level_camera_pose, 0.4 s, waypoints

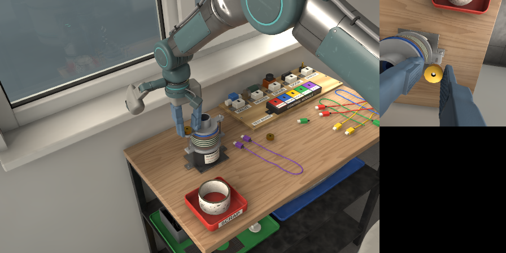R -69 633 801, 0 100 0, -90 0 -43, 30. Camera 783, -5 61 79, 100 8 0
R483658450500600500410500457030

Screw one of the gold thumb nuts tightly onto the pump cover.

R485658448500600497483497401030
